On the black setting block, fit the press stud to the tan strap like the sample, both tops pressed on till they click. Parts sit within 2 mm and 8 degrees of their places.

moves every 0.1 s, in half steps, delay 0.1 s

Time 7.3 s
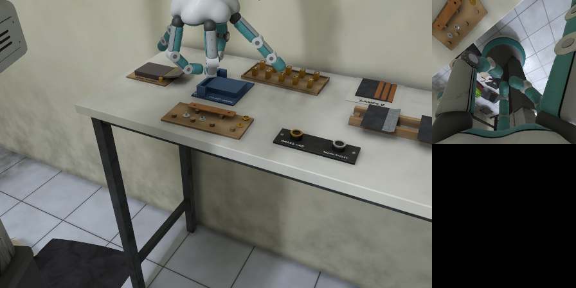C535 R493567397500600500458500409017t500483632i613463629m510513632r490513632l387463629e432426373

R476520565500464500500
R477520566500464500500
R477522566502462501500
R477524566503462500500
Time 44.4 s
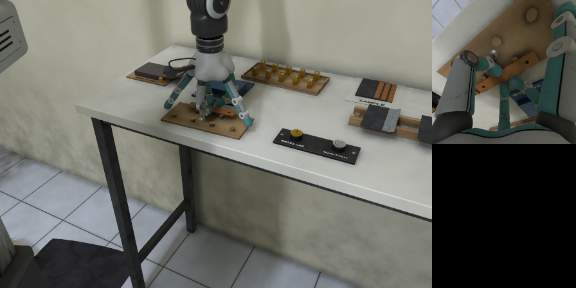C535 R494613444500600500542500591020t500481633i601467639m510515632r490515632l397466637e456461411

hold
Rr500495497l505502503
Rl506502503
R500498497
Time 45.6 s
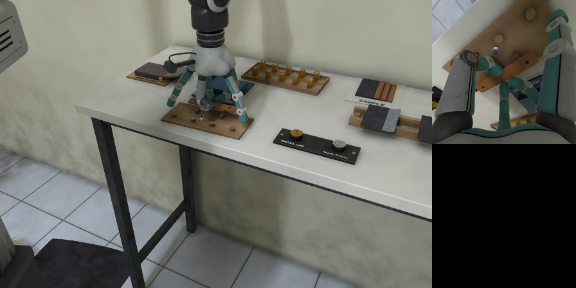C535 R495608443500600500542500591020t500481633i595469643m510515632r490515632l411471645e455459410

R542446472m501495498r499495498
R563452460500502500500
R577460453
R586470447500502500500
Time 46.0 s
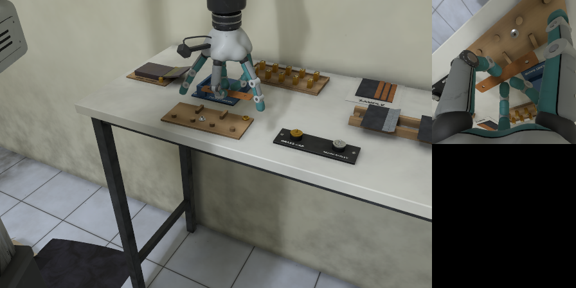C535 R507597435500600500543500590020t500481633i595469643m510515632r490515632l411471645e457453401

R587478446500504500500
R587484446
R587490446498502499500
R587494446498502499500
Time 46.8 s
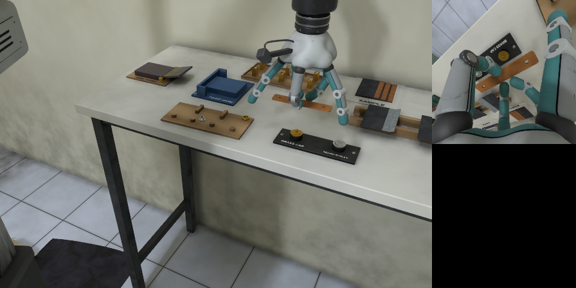C535 R542595415499600500547500589021t500481633i595469643m511515633r489515633l411471645e470463389

R538516474498502499500
R521516486
R506514495
R498508499
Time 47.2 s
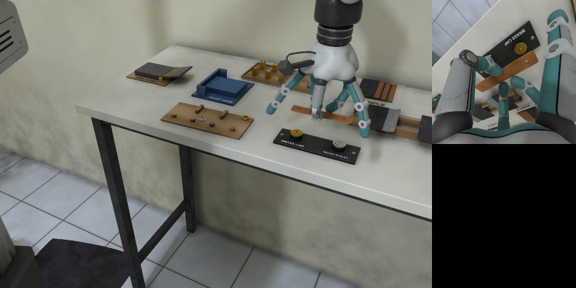C535 R549598410499600500547500588022t500481633i595469643m512515633r489515633l411471645e475469386

R498502499m499495497r500495497
hold
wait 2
R497508500
R497522500
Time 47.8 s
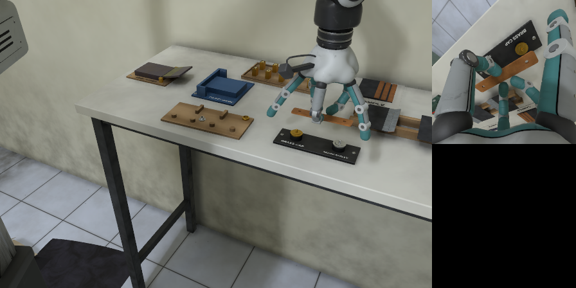C535 R549599410500600500547500588022t500481633i595469643m512515633r488515633l411471645e475470386

R497538500
R498544499
R498540499
R497530498
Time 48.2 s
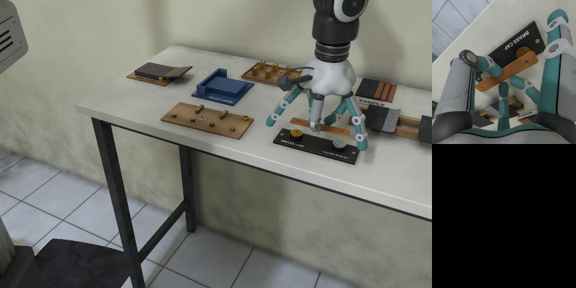C535 R549606411500600500547500588022t500481633i595469643m512515633r488515633l411471645e477476387

R498518499
R498508499
hold
hold
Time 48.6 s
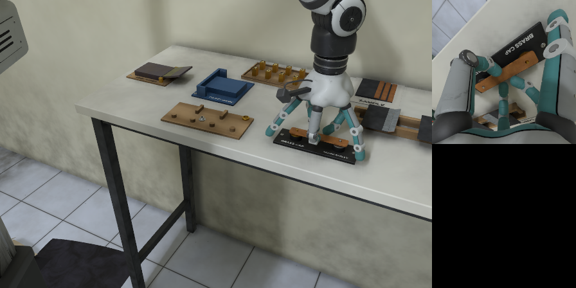C535 R549611410500600500547500588022t500481633i595469643m512515633r488515633l411471645e478479387

Rm498496497r501495497
hold
hold
Rt500503498m499498498r501498498
R498500499t500500501m501500500r500499500
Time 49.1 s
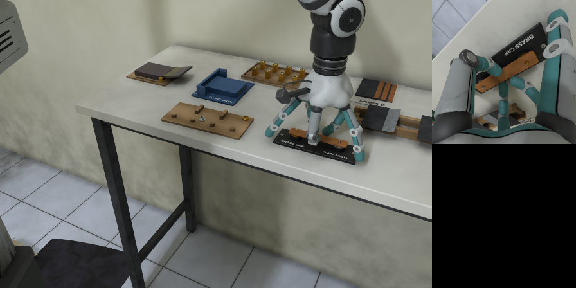C535 R549611410500600500547500588021t500481633i595469643m511515633r488515633l411471645e478479387

Rt500499500r500501500
R498496499m501501501r499501500
R497486500t500498500m501501501
R497474500t500497500i504499497m502503500r498503500l494498497
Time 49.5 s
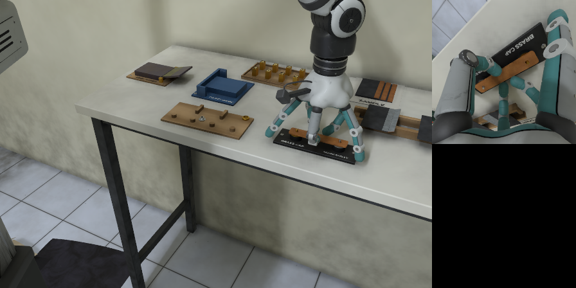C535 R549611410500600500547500588023t500480633i595469643m512515633r488515633l411471645e478478387

R492458504500496500500i510497493m502503500r498503500l486496492
R481444511500492500500i514495490l484495491
R459440527500482500500i512496491l485495490
R438444541500472500500i508497493r500501500l489497492
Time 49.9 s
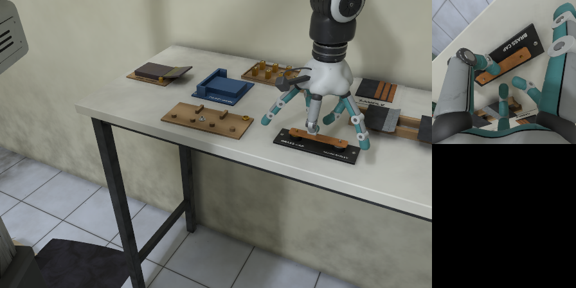C535 R548604412500600500545500589029t500477633i603467637m514518633r486518633l400467639e476473387

R425458548500466500500i505499496l493498494
R421474553500466500500i504499496l495499496
R421490553500464500500
R421500553502464501500l498499498
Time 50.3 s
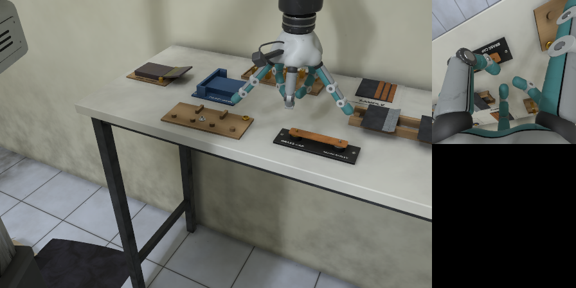C535 R533595422501600500524500597030t500477633i610465632m514518633r486518633l389464631e467460392

R424510550502466501500
R430520545500468500500
R447532533499476502500
R466538522499486502500
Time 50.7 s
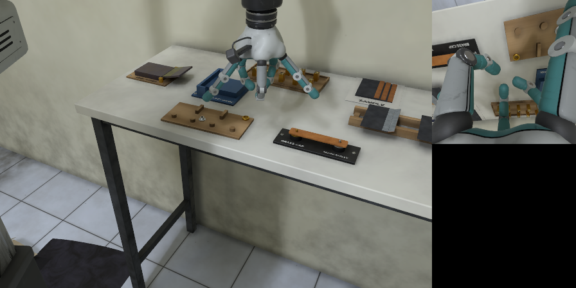C535 R518597432501600500498500600030t500477633i610465632m514518633r486519633l387463629e461456399

R484532508502494501500
R494520501
hold
R498500499
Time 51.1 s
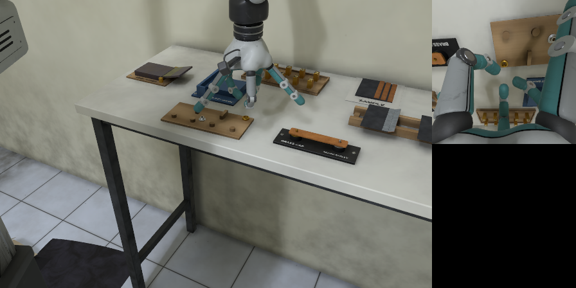C535 R513604435500600500492500600030t500477633i610465632m514518633r486519633l387463629e462460402

hold
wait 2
R498506499t500504500m497497500r502497500
R498518499t500503498i503499497m497497498r502497498
R498530499t500510493i501500499m493491493r506491493l502501502
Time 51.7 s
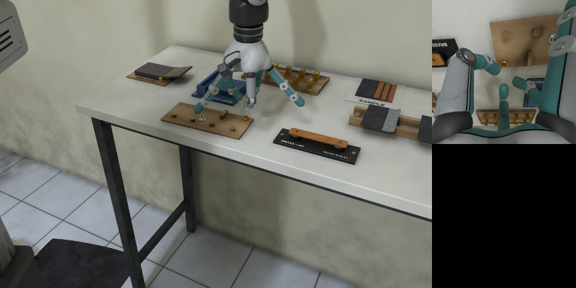C535 R513605436500600500492500600029t500478633i610465632m514518633r487518633l387463629e462461402

R498534499t500502500i503499497m499499500r502498500l500500499
R498532499t500504498i502499498m497496498r503496498l501501501
R497526498t500496504i504498496m502503503r498503503l498500498
R497516498t500498502r499502502
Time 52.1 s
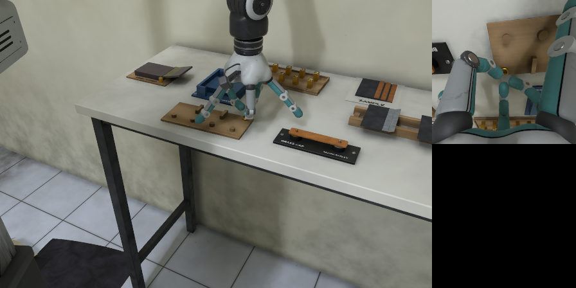C535 R514612436500600500492500600016t500484630i609465633m510513631r490513631l389464630e464466404

R498508499
Ri503499497
hold
hold
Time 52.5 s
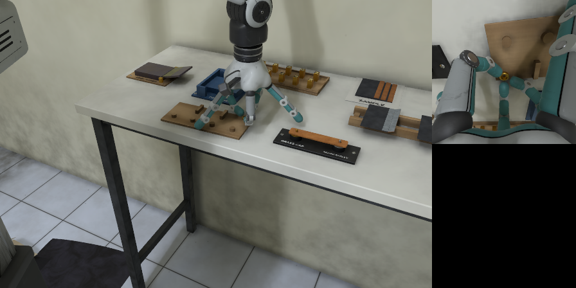C535 R514615436500600500492500600021t500482632i611464631m511515632r489515633l387464629e465468404

Rt500503500m498498500r502497500
Rt500505500m497496500r503496500
Rr503496500
Rt500504500m497496500r503496500
Rm499498500r503496500
Rt500501499i501500499m499499499r501499499l501500501
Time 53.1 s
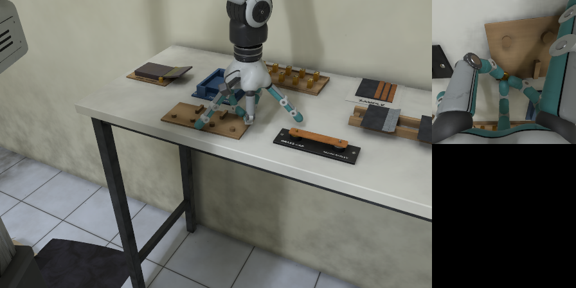C535 R514615436500600500492500600012t500486633i611464631m508512633r492511633l387464629e465468404

R497500498t500503497i499501501m498497497r502498497l505501504
Ri496502504l506502505
Ri495502504r502498498l506502505
Rt500504498i496501503l506502505
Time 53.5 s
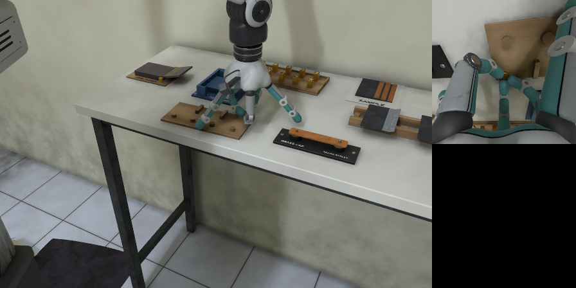C535 R513615436500600500492500600011t500486632i608465633m508511632r492511632l390465632e465468404

Ri496501503l506502505
Ri495501503l506502504
Ri495502504l506502504
R498496499l507502504
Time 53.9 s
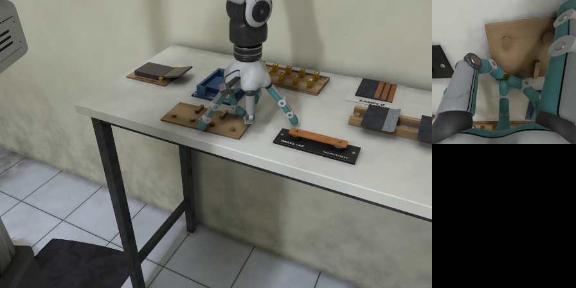C535 R513615436500600500492500600011t500486632i603466637m508511632r492511632l397467637e465468404

R498488499i495502503r502497498l506502504
R500474497i499500501l505501503
R501456496
R510442487500498500500i499500500l502501501
